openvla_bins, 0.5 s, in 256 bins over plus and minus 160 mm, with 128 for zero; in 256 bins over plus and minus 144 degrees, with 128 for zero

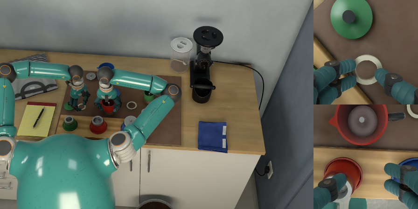R -233 17 1807, -4 62 78, 100 -2 7, 47, tips 0 -33 146, 12 31 147, -12 31 147. L -380 3 1891, -5 63 78, 66 -56 49, 23, tips 0 20 145, 12 -20 146, -12 -19 147. Base. Camera 1551, 4 -62 -78

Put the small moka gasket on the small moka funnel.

151 115 143 128 128 128 97 128 128 128 128 128 128 128 128 128 107 141 29 128 128 128 16 128 128 128 128 128 128 128 128 128 128 128 128
